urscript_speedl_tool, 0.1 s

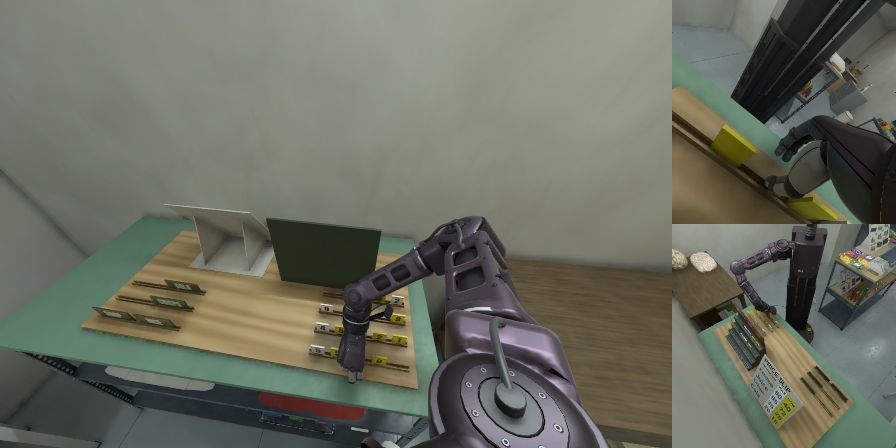R 50 644 217, 0 100 0, -18 0 -98, 24, tips 13 17 104, 20 53 104, 5 54 104, -8 34 51, -18 33 46. Base. Camera 682, 0 63 78, 100 0 0

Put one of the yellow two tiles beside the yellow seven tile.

speedl(in_tool([-0.001, 0.003, -0.089, 0.00, 0.00, 0.00]), a=5)
rq_move(194)
set_thumb([-0.001, -0.029, 0.010])
set_index([0.000, 0.024, 0.004])
set_middle([0.000, 0.022, -0.001])
set_ring([0.000, -0.001, 0.014])
set_little([-0.001, 0.000, 0.014])
set_base([-0.002, 0.002, 0.00])
